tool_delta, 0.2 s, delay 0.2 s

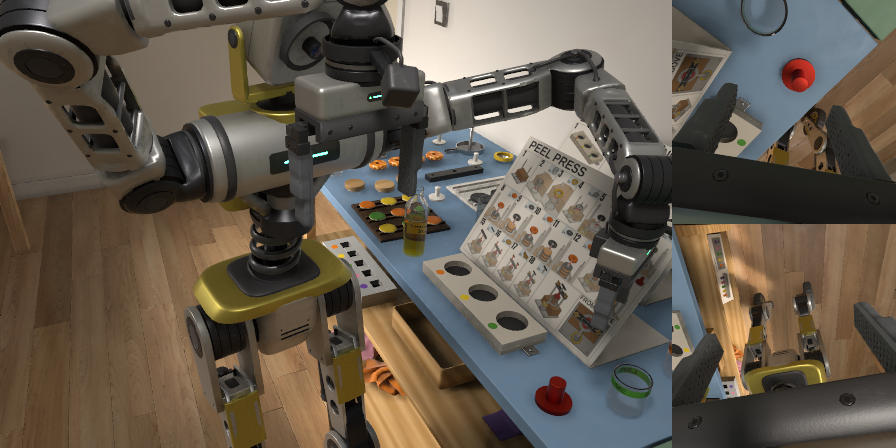R 23 253 503, 0 100 0, -85 0 -52, 110. L 406 521 672, -1 100 1, -67 0 -74, 75. Base. Camera 716, 0 49 87, 100 0 0

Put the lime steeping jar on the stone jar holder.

L548471569500501492500 B500500500
